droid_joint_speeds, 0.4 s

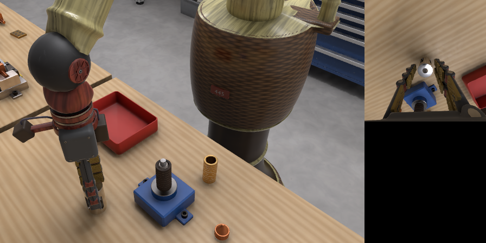R joints 1 36 28 74 1 43 -142, 697 -10 61, 0 1 -100, -64 -77 0, 50. Torso joints 260. Camera 950 357 591, -63 -41 -66, -55 83 1

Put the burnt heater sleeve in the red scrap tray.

[0.00, -0.08, -0.03, 0.03, 0.00, 0.08, 0.01, 0.62, 0.000]
